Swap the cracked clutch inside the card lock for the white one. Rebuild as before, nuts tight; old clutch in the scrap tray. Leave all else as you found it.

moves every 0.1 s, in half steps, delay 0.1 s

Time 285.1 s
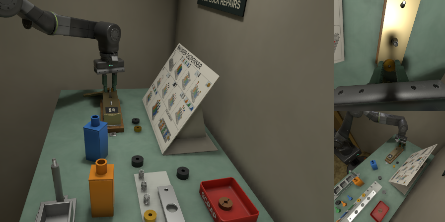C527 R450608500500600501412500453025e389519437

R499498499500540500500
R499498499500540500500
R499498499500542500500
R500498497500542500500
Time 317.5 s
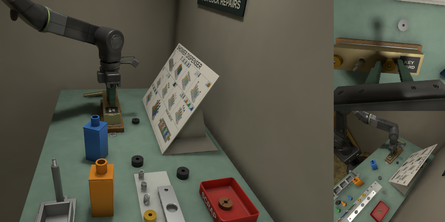C527 R457608471500600500549500413037e391508421

R499498499500386500500
R500498497500386500500
R500498497501386501500
R499498499501386501500
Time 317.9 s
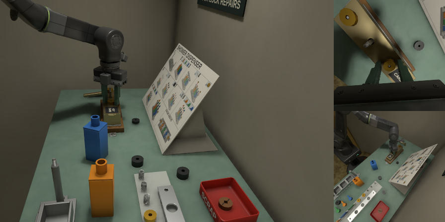C527 R457608471500600500598500479037e391508421

R499500499500386500500
R497498497501386499500
R497498497501388499500
R500498497500404500500
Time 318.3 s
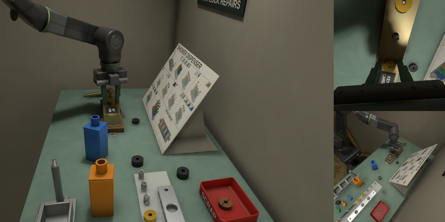C527 R457608471500600500581500558037e391508421

R500498497500424500463
R500498497500456500500
hold
hold
